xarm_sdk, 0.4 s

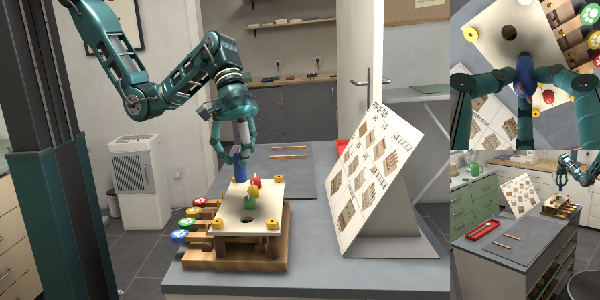R 488 -203 222, 0 1 -100, -47 88 1, 23, tips 0 -20 152, 18 10 152, -16 9 152. Base. Camera 612 -959 466, -19 94 -28, 98 17 -10
arm.set_servo_cartesian([488.2, -203.0, 222.2, 179.4, 0.4, -151.9])
arm.set_gripper_position(131)
arm.move_thumb(0.0, -20.0, 151.8)
arm.move_index(17.5, 10.1, 151.7)
arm.move_middle(-16.4, 9.5, 151.6)
base.move(0.0, 0.0, 0.0)

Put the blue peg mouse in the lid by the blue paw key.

arm.set_servo_cartesian([499.3, -242.9, 160.9, 179.7, 0.6, -151.2])
arm.set_gripper_position(48)
arm.move_thumb(0.0, -11.8, 148.4)
arm.move_index(5.9, 3.9, 146.2)
arm.move_middle(-4.7, 3.3, 146.1)
base.move(0.1, 0.0, 0.0)
